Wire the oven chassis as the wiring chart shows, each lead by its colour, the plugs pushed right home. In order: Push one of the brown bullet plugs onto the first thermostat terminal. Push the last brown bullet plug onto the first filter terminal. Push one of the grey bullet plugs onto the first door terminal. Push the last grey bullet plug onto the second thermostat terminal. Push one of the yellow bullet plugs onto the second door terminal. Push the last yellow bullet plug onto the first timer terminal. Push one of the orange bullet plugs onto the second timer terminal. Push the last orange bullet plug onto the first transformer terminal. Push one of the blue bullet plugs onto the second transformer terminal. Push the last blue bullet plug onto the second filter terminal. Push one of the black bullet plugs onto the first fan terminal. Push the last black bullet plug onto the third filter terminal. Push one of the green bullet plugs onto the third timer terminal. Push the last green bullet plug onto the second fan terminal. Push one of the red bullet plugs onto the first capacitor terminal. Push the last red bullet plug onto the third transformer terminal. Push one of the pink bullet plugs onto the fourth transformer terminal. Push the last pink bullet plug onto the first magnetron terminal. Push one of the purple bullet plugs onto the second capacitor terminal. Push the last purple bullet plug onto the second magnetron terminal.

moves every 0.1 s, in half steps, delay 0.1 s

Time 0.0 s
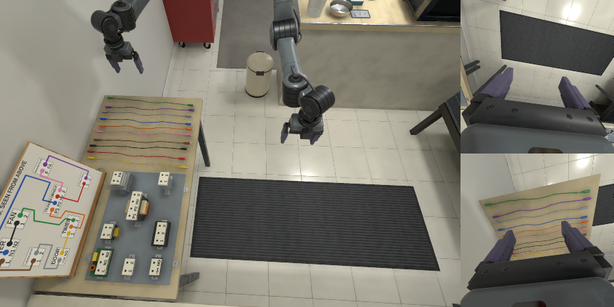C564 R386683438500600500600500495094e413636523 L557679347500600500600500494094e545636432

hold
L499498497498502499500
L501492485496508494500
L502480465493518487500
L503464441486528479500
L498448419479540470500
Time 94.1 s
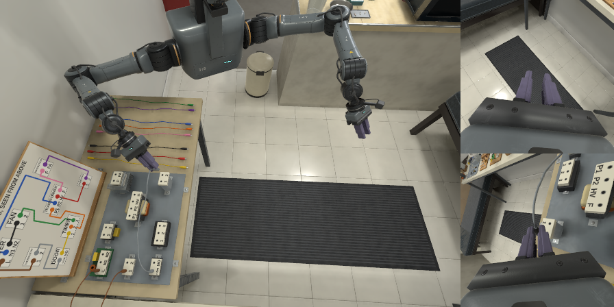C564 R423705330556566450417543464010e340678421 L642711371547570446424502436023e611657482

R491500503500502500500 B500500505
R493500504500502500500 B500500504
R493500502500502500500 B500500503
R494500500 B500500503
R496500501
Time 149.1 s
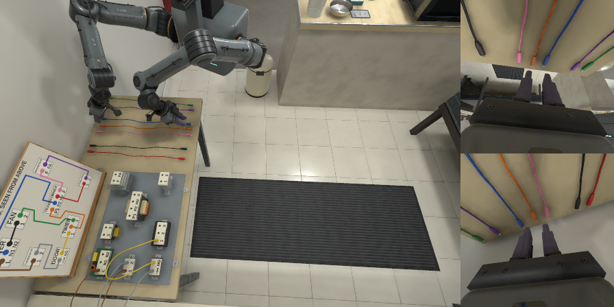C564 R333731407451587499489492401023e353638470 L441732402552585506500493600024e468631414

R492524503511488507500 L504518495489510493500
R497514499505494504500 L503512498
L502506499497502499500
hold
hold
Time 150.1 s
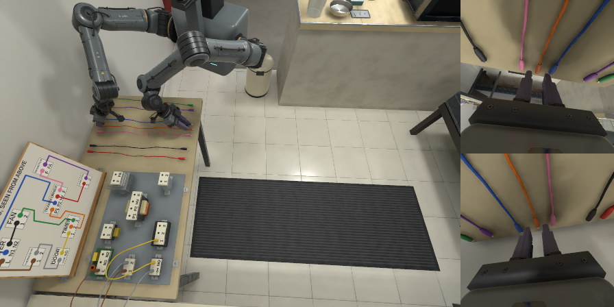C564 R329742407447585503493500400023e353645465 L443742402556583498504500600024e465637412

R500522500 L500522500
R500512500 L500512500500500500500
L500504500
R498504501499500498477 L500504500500500500476
hold
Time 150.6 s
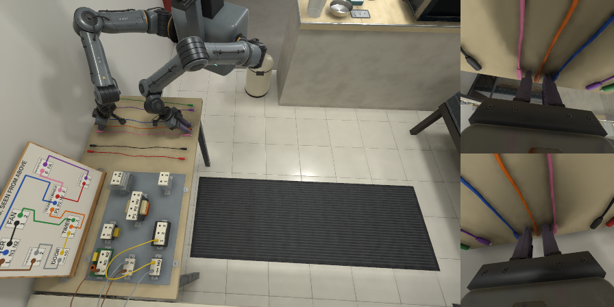C564 R329745407447585503493500400024e353646464 L443745401556583498503500600024e464639411

R498504501500500500500
hold
hold
hold
hold
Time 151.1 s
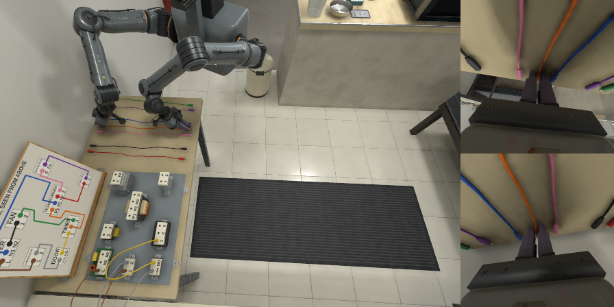C564 R329745407447585503493500400010e353646464 L443745402556583498503500600010e464639411

hold
R503492501 L500492500
R504478500 L497478499
R509458499 L493458500
R512446497499502498500 L489444498500498500500
R510442486492508495500 L494438483499492506500
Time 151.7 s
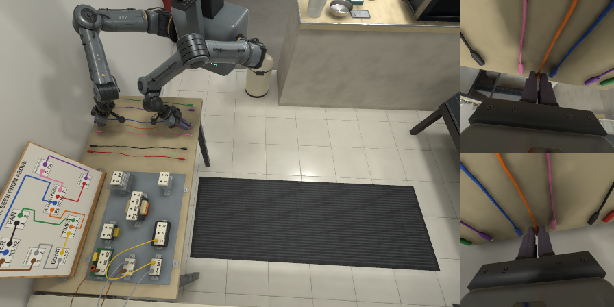C564 R330741407447585503493500400010e353644465 L442740402556583498503500600010e465636413

R507446477484514494500 L503436467498484511500
R509454469477518491500 L509442459497480514500
R510462468476520489500 L508452460496480517500
R509468469476520489500 L507460462496480517500
R509470466476520489500 L507464462496480517500
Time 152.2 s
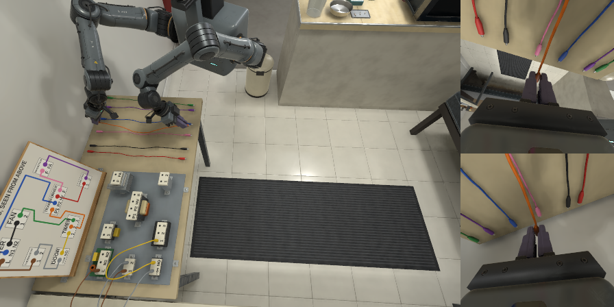C564 R333727401454589496479485403010e353638470 L443724393547588503489502599010e476626411

R511472465476520489500e498492508 L506468465496480517500
R515474464475520487500 L505468466496480517500
R515474464477520486500 L504470465496480517500
R515476464477518486500 L502472466496480517500
R519476462477518486500 L502474466496480517500
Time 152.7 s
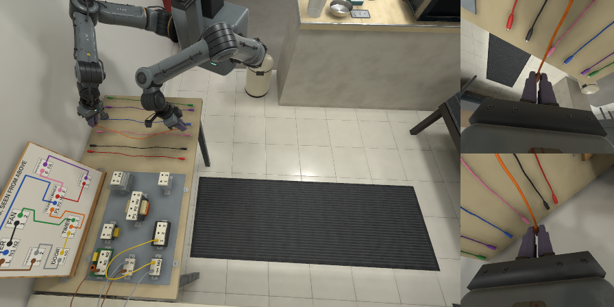C564 R337718390463591483457467416010e351637473 L444714383529595508468502595010e493622403

R521476463479520485500 L500476467496480517500
R524478463480520484500 L497476466496478517500
R526480462480520484500 L496476464497478518500
R529482460479520482500 L495478465499478517500
R533484458479520482500 L492478465498478515500
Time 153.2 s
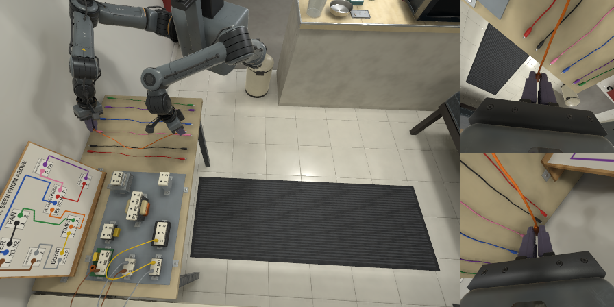C564 R342713381471592472439460432010e351638472 L444708374513599509451499587010e503622399

R537488458481518481500 L489478464496478517500
R543492459484518482500 L486480464496478517500
R540496465488516484500 L488486470499482513500
R531500474490510488500 L489490479499488510500
R513500487 L491496489499494506500
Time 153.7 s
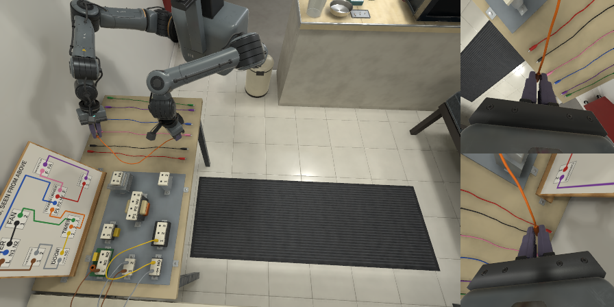C564 R353710370480590461421462451010e352641468 L441702364497600508435492575010e511624395

R503502498499502498500
L500500500
R500500500
hold
hold
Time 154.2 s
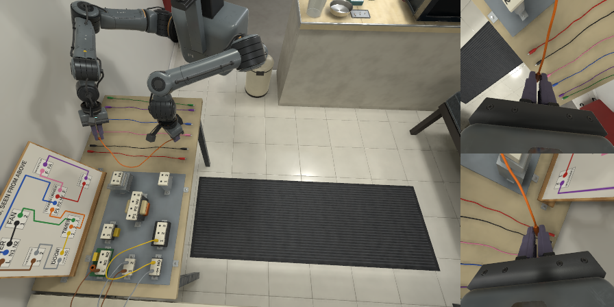C564 R355710368482590460419463454010e352642468 L440702363494600507433491574010e511624394

B503501505
B511503518
B519505531
B521506534
B514504523
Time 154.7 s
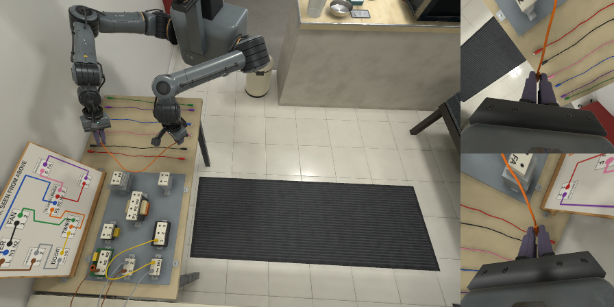C564 R360710359484590459422463450010e352642458 L446702358494600507430491570010e515624392

hold
hold
hold
hold
hold
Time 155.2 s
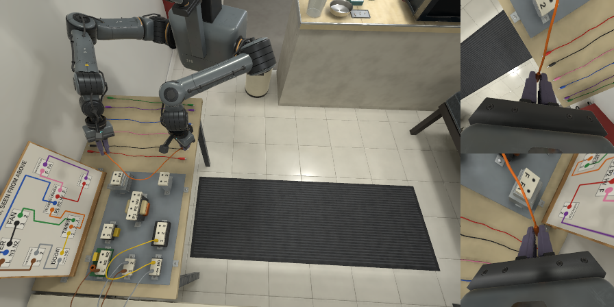C564 R365710350486590458424463447010e353642449 L450702353494600507427491568010e519624390

hold
hold
hold
hold
hold
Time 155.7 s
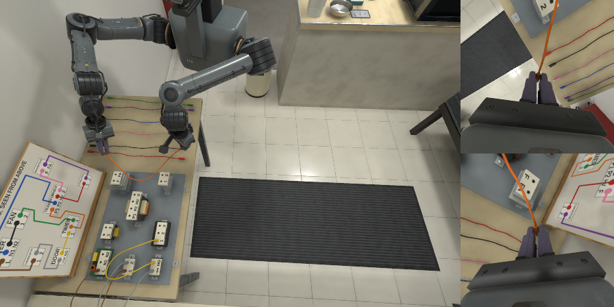C564 R365710350486590458424463447010e353642449 L450702353494600507427491567010e519624390

hold
hold
R509500486495504496500 L496498488498494505500
R519502470490510489500 L491494478499486512500
R529502456485514483500 L491490469499480516500
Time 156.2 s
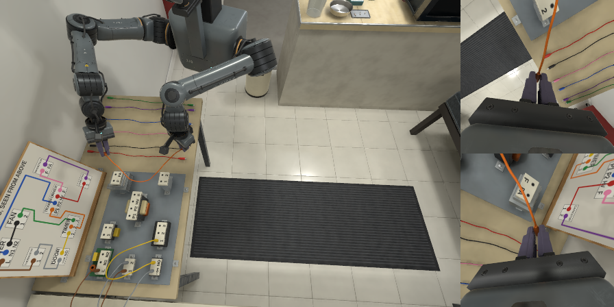C564 R367710347488589455420464451010e354643448 L450701350489599506424488564010e521625389

R537502445481514481500 L490490463498478519500
R541498441478514480500 L489490461496478518500
R544496441477514478500 L489488461496480518500
R542494442477512476500 L492490463495482516500
R543492444475510477500 L495490464494482514500
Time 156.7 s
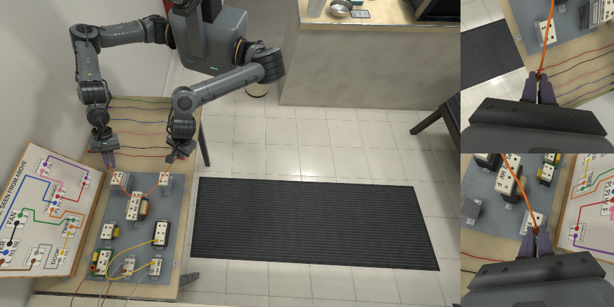C564 R378710331498580440409474469010e355650443 L447698340472596499416476548010e528630385

R542490447476508479500 L494488467495484512500
R543490449477508478500 L494490467495486512500
R541488448477508476500 L494490467493486513500
R539490449477508476500 L496488466492484511500
R538496447477508476500 L495486464490484512500
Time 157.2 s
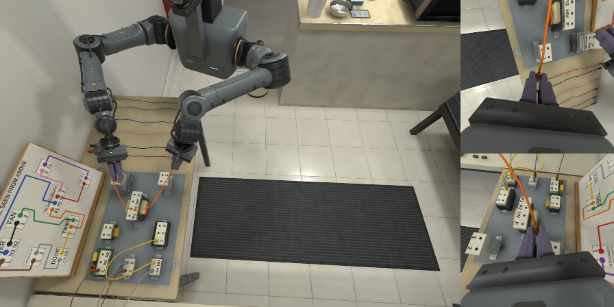C564 R389707318507566425403488480010e355657439 L446696331463593490413470538010e532633384

R534502444477508478500 L492484462488486513500
R526514451483506484500 L493486465488488511500
R515522463489502492500 L495488473488490508500
R508516480495500496500 L497494486
R502506495
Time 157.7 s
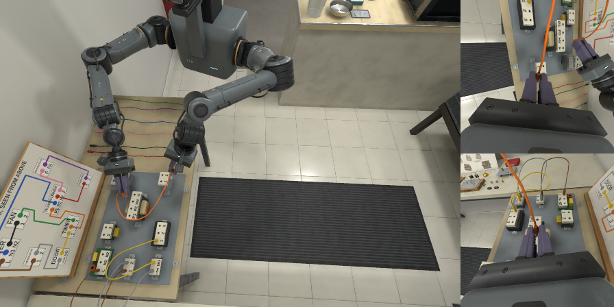C564 R396710305512552416401500486010e359667434 L444692323457587477412465531010e535635383

hold
hold
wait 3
R501500502
hold
hold
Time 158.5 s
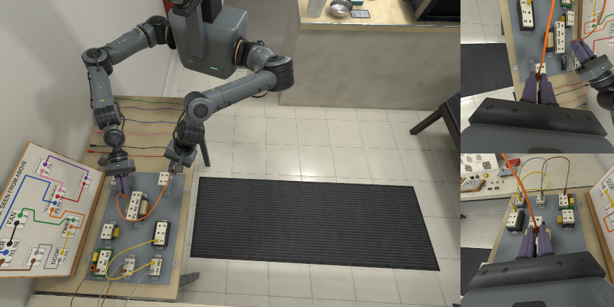C564 R396710305512552416401500486010e359668433 L444692323457587477412465531010e535635383

hold
R503504476
R507510452498500501500
R511512443
R508510446
R505514457
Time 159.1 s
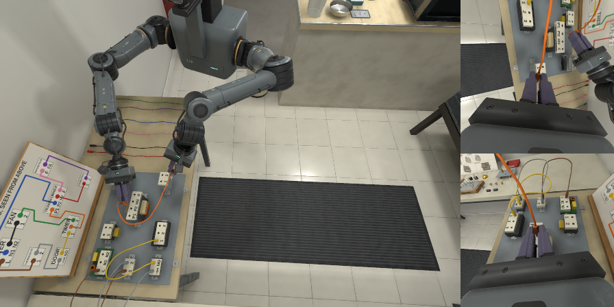C564 R397712297512552415401500485010e367670428 L444692322457587476412465531010e535635383

R503516467
R503516480
R502514490
R498512496
R500512500
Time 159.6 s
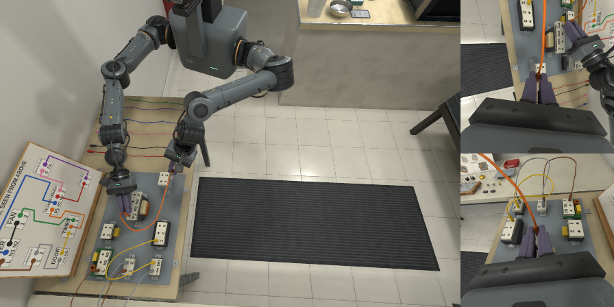C564 R398716289512552415401500486010e378674422 L444692323457587477412465531010e535635383

R501518502
R500526504
R500524504
hold
hold
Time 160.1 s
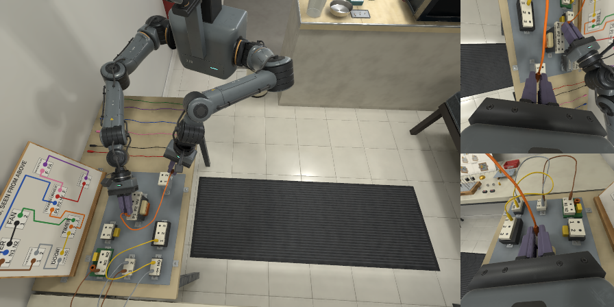C564 R398718289512550414401500486010e377675423 L444692322457587476412465531010e535635383

R499526507
R500534509
R498538510
R499534512
hold
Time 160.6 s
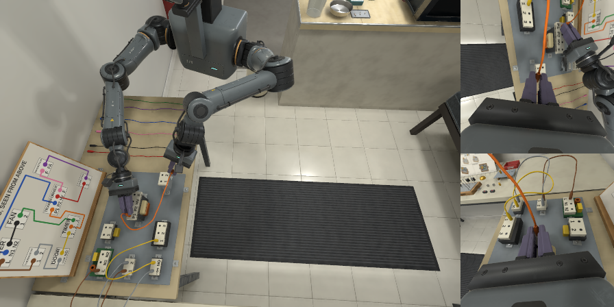C564 R398720289512549413401500486010e375677423 L444692322457587476412465531010e535635383

R498532510
R499520507
R499508503
R500500500
R499496498
